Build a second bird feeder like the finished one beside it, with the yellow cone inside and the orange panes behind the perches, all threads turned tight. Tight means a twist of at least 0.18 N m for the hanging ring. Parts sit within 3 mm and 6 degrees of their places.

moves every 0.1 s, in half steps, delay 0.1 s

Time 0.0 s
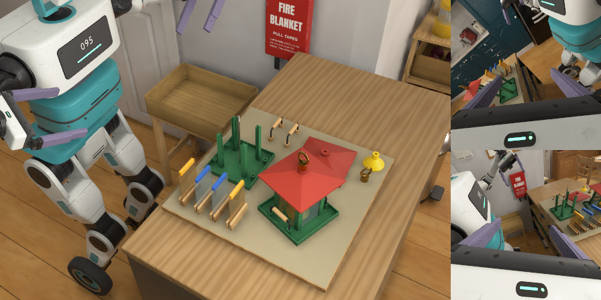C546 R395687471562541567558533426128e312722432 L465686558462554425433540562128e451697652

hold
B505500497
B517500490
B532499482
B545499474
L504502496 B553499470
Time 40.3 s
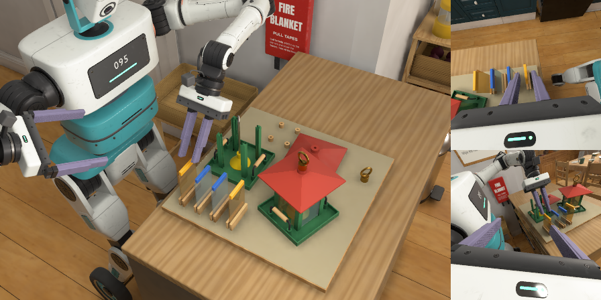C546 R414687448571541557547533418128e327722421 L465717457468583454415497553030e514664558

L495512492
L493518491500500498500
L491520489
L491520489
L495518490
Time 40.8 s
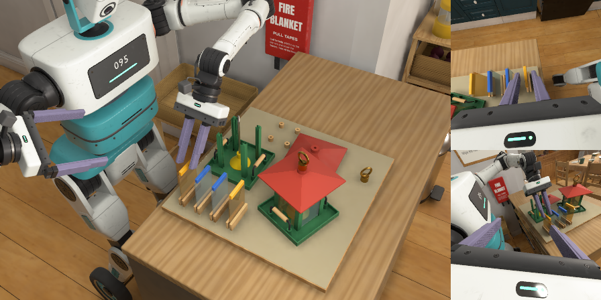C546 R414687448571541557547533418128e327722421 L463722454469583454415498553030e513665555

L497512492
L498506496
hold
hold
L500500500500500500470
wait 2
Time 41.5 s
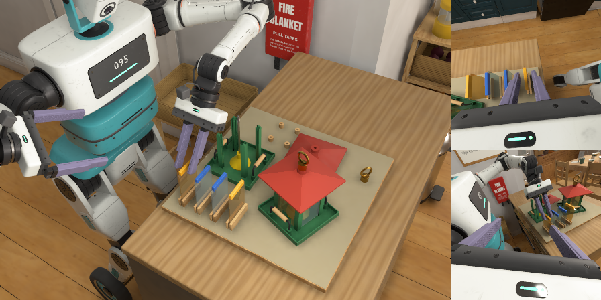C546 R414687448571541557547533418128e327722421 L462723453469583454415498553030e513666553

hold
hold
hold
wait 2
L500494500
L502486500
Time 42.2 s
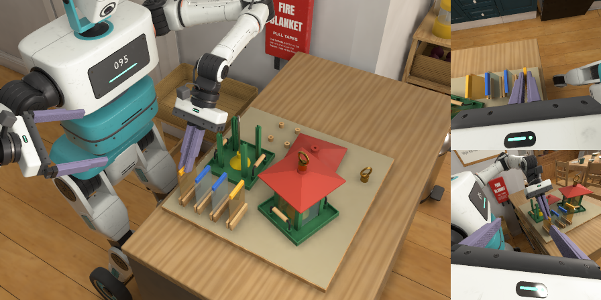C546 R414687448571541557547533418128e327722421 L462723453469583454415498553007e513666553

L502472500
L502460500
L502448502
L505440506
L512430515
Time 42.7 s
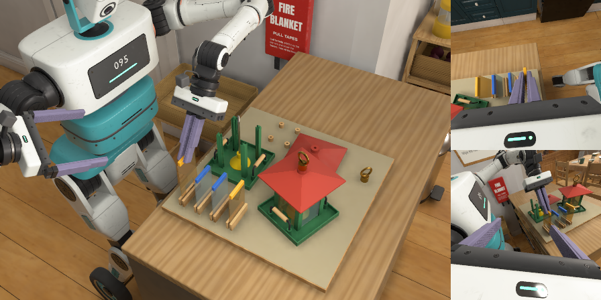C546 R414687448571541557547533418128e327722421 L463711454469583454415498553007e512661554

L521426526
L530424541
L537426553500500500500e500476556
L544432562500500498500
L547440568500500498500
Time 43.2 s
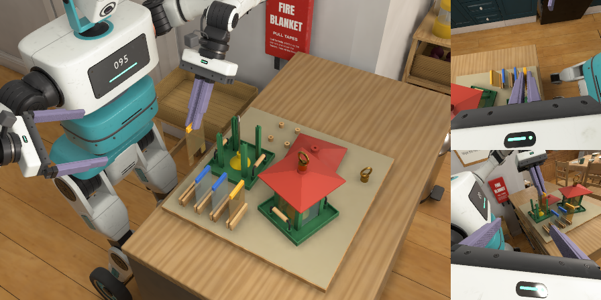C546 R414687448571541557547533418128e327722421 L471693464470583453415499553007e512656564

L552454573
L554468575
L549488569500500498500
L542504560
L530516543
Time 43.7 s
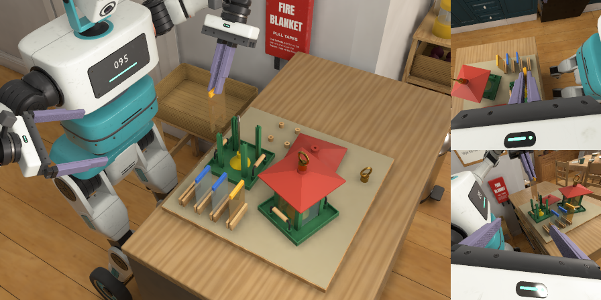C546 R414687448571541557547533418128e327722421 L484684483471583452415500552007e512657582

L519522526
L509518511
L502512502
hold
L500502500
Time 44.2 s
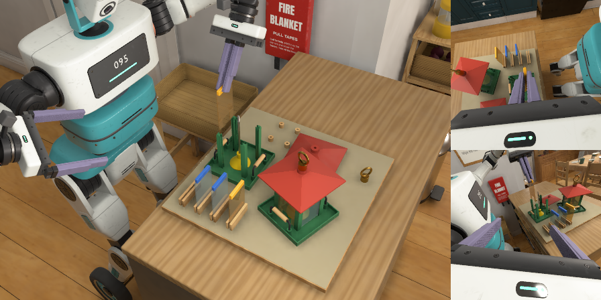C546 R414687448571541557547533418128e327722421 L488688488471583453415500553007e511661589

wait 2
L500502498
hold
L500506500e498498502
L500510500e498500504
L500514500e498500504
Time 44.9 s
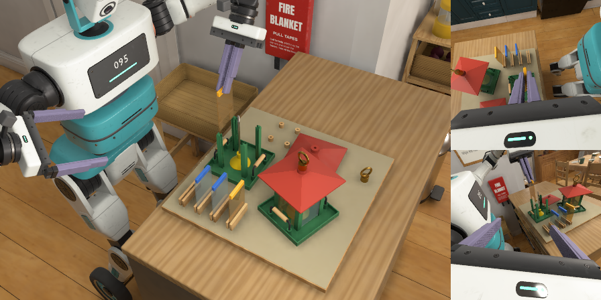C546 R414687448571541557547533418128e327722421 L488689488471583453415500553007e511661590

L500518500
L500526500
L500540500
L500554500
L500562500
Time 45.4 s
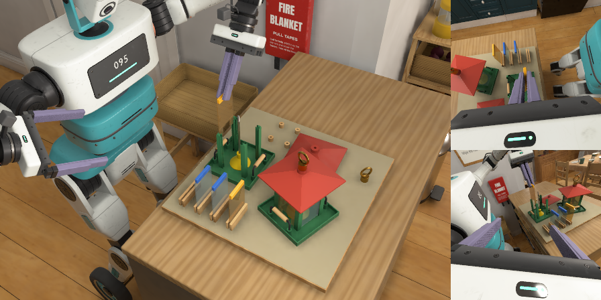C546 R414687448571541557547533418128e327722421 L488696488471583453415500553007e511663591

L500566500
L500570500
L500568500
L500560500
L500548502
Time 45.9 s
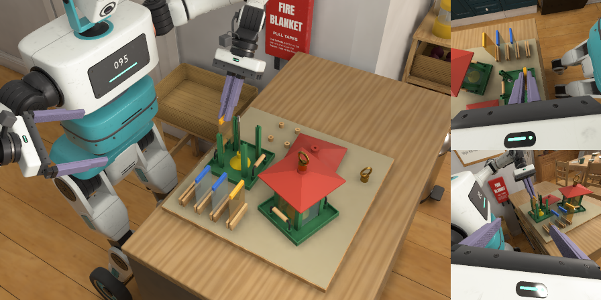C546 R414687448571541557547533418128e327722421 L488714488471583453415500553007e512671594

L500534500
L500522500
L500514500
hold
hold
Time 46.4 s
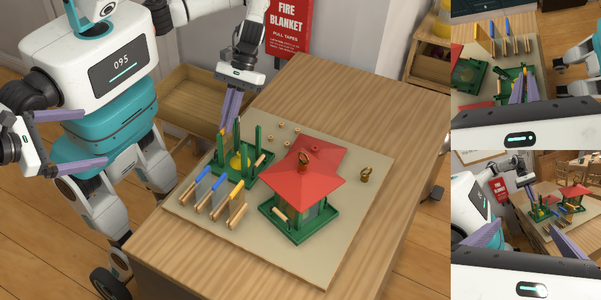C546 R414687448571541557547533418128e327722421 L488722488471583452415500553007e512674595

L500504500500500502513
hold
hold
hold
L500496502
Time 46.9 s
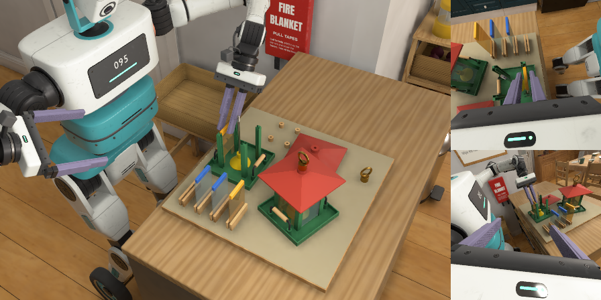C546 R414687448571541557547533418128e327722421 L488723488470583452415500553020e512675594

L503492506
L507482509e496488504
L510472515e493484513
L512466519
L512460523
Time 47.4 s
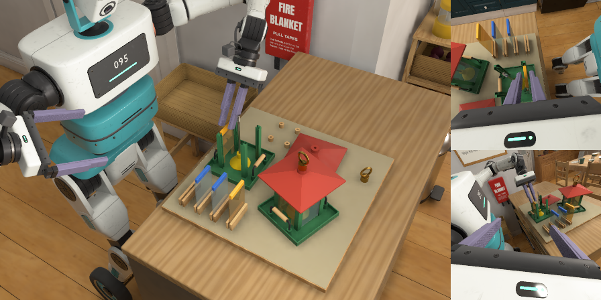C546 R414687448571541557547533418128e327722421 L489719491470583452415500553020e510672598

L504456518
L486462505
L468470485502502500504
L452480461
L447490437500500500507
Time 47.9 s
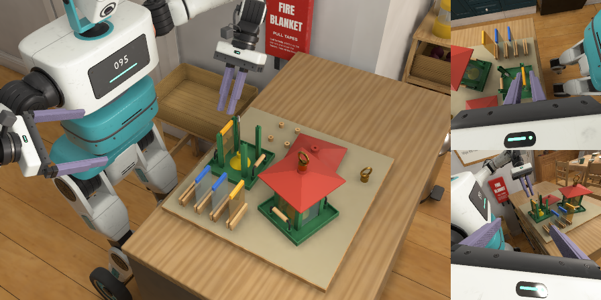C546 R414687448571541557547533418128e327722421 L486708491470583453415499553020e511669594

L452500420500500502500
L463506411500500502503e517482408
L474514406e511484406
L487518407e505494409
L497524410e499502412
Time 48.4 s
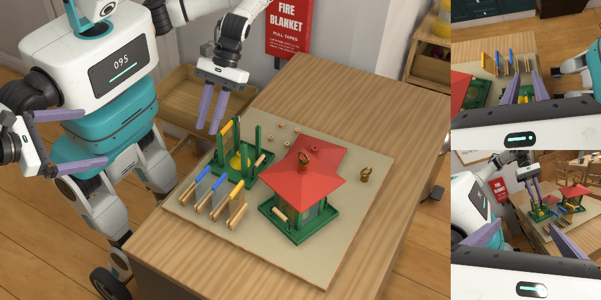C546 R414687448571541557547533418128e327722421 L475710468469583454415498553030e515665569

L504526421500500502500
L506526437
L506522457
L502518478
L501510490
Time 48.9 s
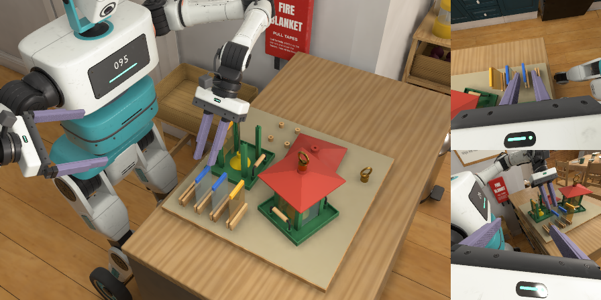C546 R414687448571541557547533418128e327722421 L476716451468583454416497553030e514667555

L502504496
hold
hold
L498502500
L498506496
L495514492
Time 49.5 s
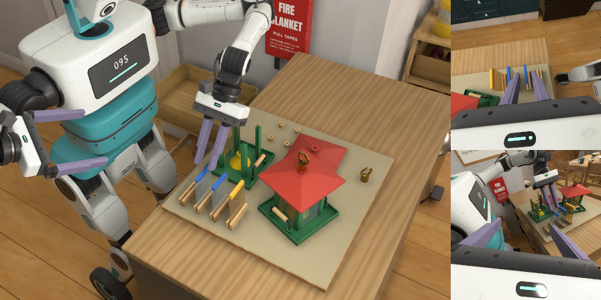C546 R414687448571541557547533418128e327722421 L475717450469583454415498553030e514668554

L493518491500498500500
L493520489
L493520489
L493516491
L495512492
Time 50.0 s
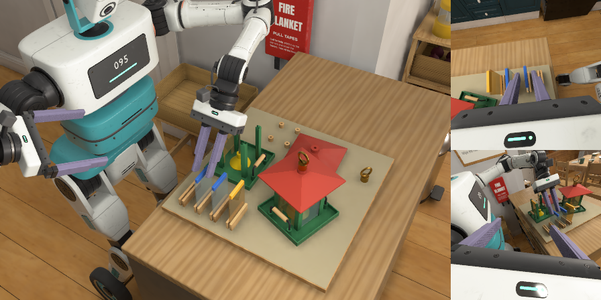C546 R414687448571541557547533418128e327722421 L474722448469583454415497553030e513669552

hold
hold
L500500500498500500470
hold
hold
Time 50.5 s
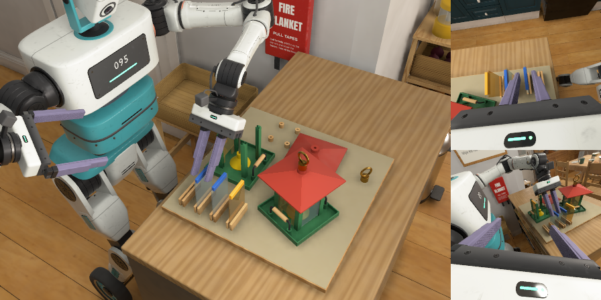C546 R414687448571541557547533418128e327722421 L473724447469583453415498553030e513670551

hold
hold
hold
hold
hold
L500494500
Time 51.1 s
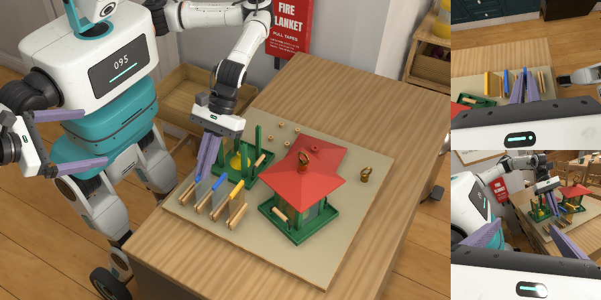C546 R414687448571541557547533418128e327722421 L473723447469583453415498553007e513670551

L500486500
L500472500
L500462500
L502454500
L502450500500496500500
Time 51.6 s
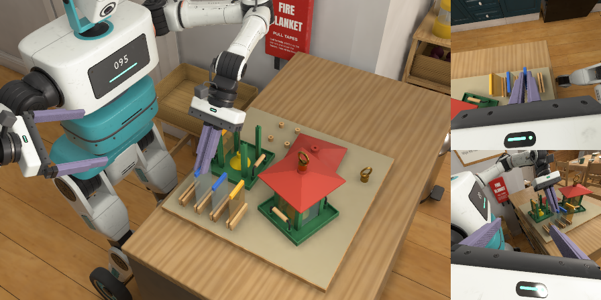C546 R414687448571541557547533418128e327722421 L473715447469583453415498552007e513667551

L504452504500488500500
L507458505500482500500
L511466509500474498500
L513472513500468500500e494460525
L514474515500466500500
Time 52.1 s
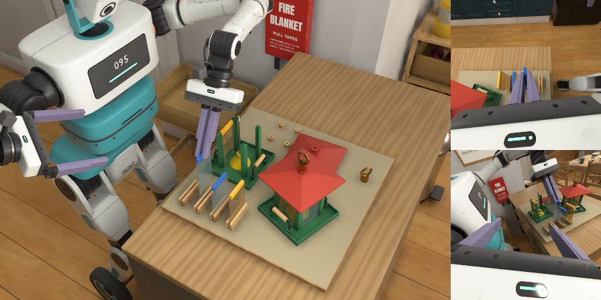C546 R414687448571541557547533418128e327722421 L475705448478583448407498538007e512660554

L516476517502466500500
L516478517502466500500
L516478517500464500500
L516478518500464498500
L516478520502464498500
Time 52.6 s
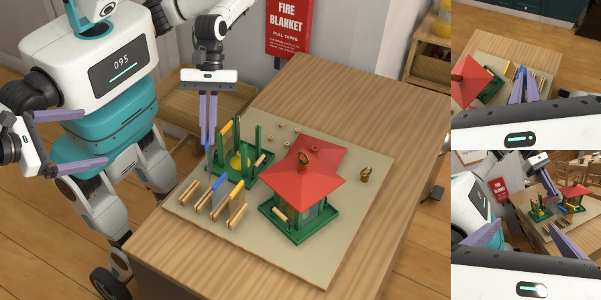C546 R414687448571541557547533418128e327722421 L480698453498583444400499502007e509648560

L516478520502464500500
L516478520500466500500
L516480522500466500500
L517480524500464500500
L517482524500464500500e479464506
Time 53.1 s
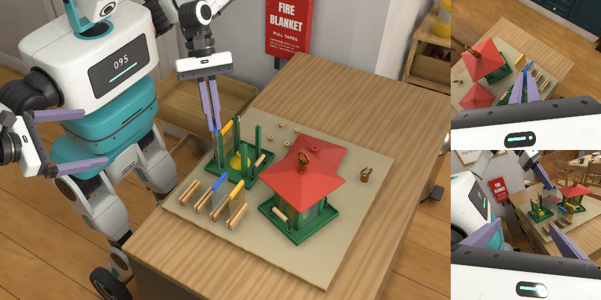C546 R414687448571541557547533418128e327722421 L485692459517583447405499469007e505640563

L517482524500464500500
L517482524502464500500
L517482524502466498500
L517484526500466498500
L517486528500464500500
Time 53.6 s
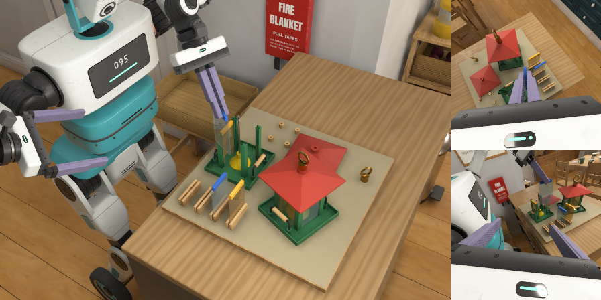C546 R414687448571541557547533418128e327722421 L489688466534583455421500439007e500632564

L517488530500464500500
L517490528502466500500
L515496527502470500500
L512500523500474500500
L510506517500480498500
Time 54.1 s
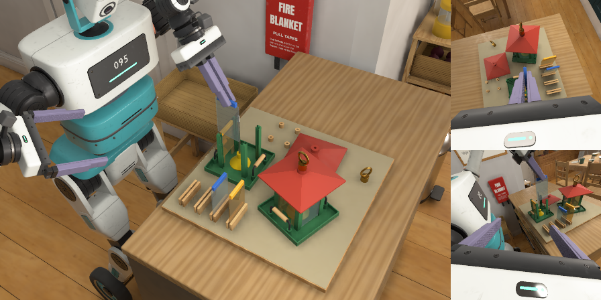C546 R414687448571541557547533418128e327722421 L493686473545583467441500419007e496628563

L505510512500488498500
L502512504
L500508500
L500504500500500502500
hold
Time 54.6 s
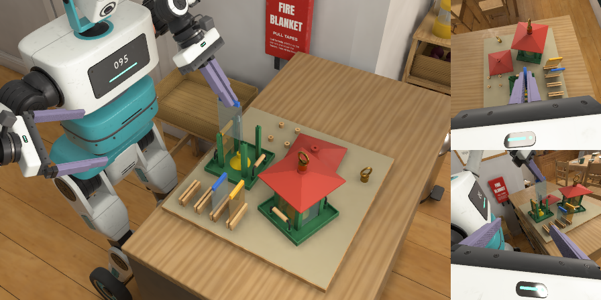C546 R414687448571541557547533418128e327722421 L494688475548583470447500415007e496627562

hold
L500502500
L500504500
L500506500
L500508498
L500514498
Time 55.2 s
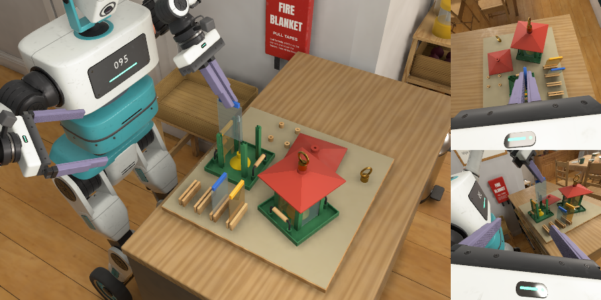C546 R414687448571541557547533418128e327722421 L494689475547583470447500415007e496628562

L500518500500500498500
L500528502e500500496
L500540500
L500552500
L500562500
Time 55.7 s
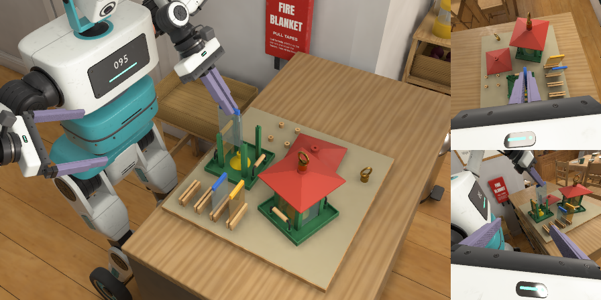C546 R414687448571541557547533418128e327722421 L494696475548582470447500415007e497628561

L500568500
L500570500
L500566500
L500560500e508518479
L500548500e504512483
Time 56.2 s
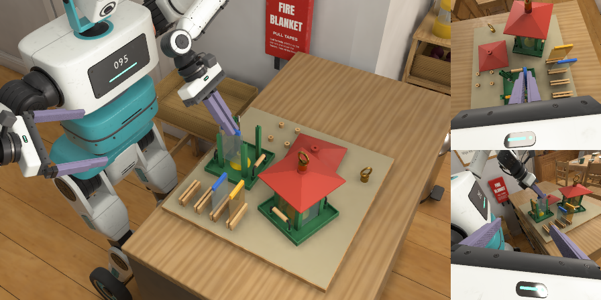C546 R414687448571541557547533418128e327722421 L494715475548582470447500415007e501635554

L498536502
L498524500
L500514500
hold
hold
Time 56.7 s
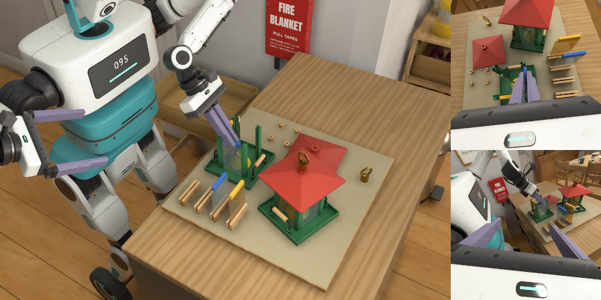C546 R414687448571541557547533418128e327722421 L494722475548582470447500415007e501637551

L500504500500500502513
hold
hold
L500504500500500500500
hold
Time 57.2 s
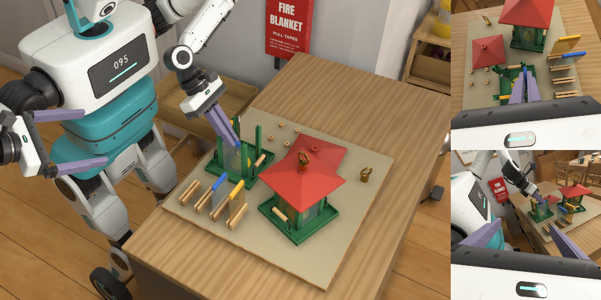C546 R414687448571541557547533418128e327722421 L494723475548583470447500415020e502638551

L500498500
L500496502
L498492502
L492486505
L485476508
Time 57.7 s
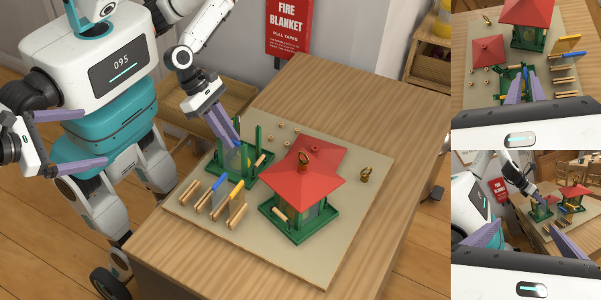C546 R414687448571541557547533418128e327722421 L494722475548583470447500415020e501637552

L481468512
L477462514
L477460512500502500500
L478462504500508500500
L483470496500516500503
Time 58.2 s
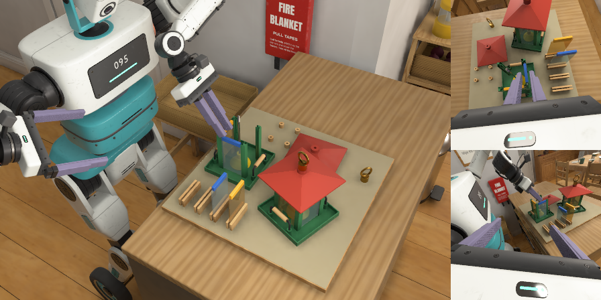C546 R414687448571541557547533418128e327722421 L488712478548582469446499416020e499632556

L490480485500524500500e502498524
L496488476500530502500
L501492472500532502500
L503496470500534500500
L503498470500536500500
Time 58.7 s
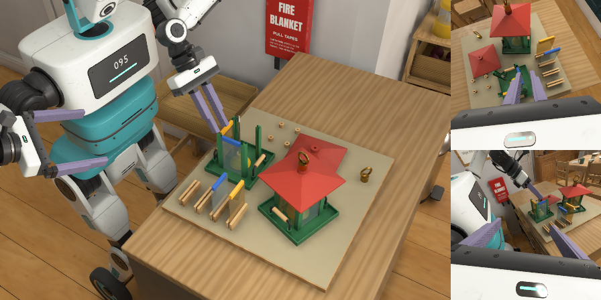C546 R414687448571541557547533418128e327722421 L486708473538583458427499432023e502635562

L503500472500536500503
L503502472500534500500
L503502472500534500500
L503502472500536502500e516524515
L503502472498536502500e513522511
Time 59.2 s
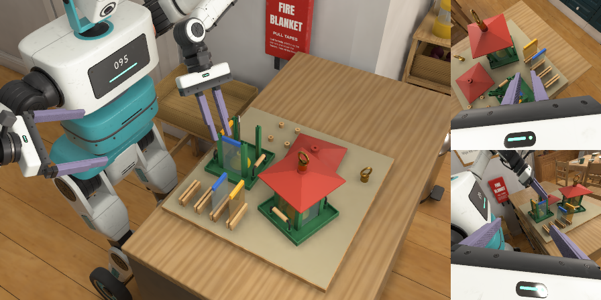C546 R414687448571541557547533418128e327722421 L487708466524583450410500457026e506641565

L503504472498534500500
L503504472500534500503
L501506474500536500500
L501506474498536500504
L502506476498536500500
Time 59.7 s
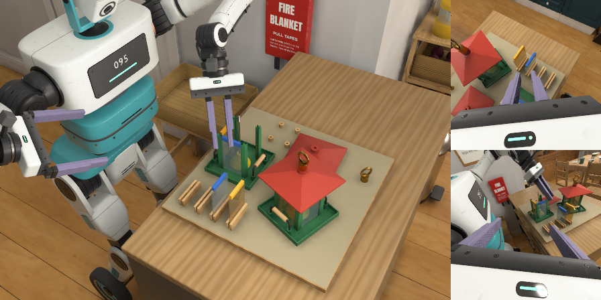C546 R414687448571541557547533418128e327722421 L488709458505583445401498489029e510648566

L500506476500534500500
L499508474500534500500
L499510474500536500500
L500510476500536500500
L498512478500534500500
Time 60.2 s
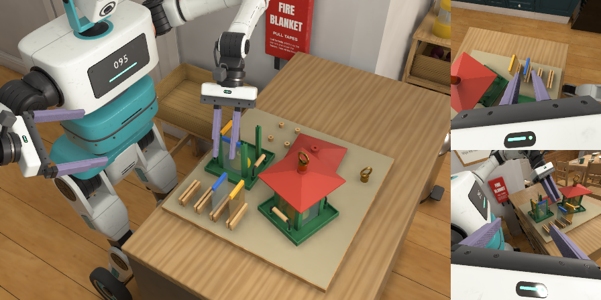C546 R414687448571541557547533418128e327722421 L488712450484583447403498525030e513659559

L496512480500534500500
L496514480498532500500
L496516482498524500500
L494516484500516500500
L495514488
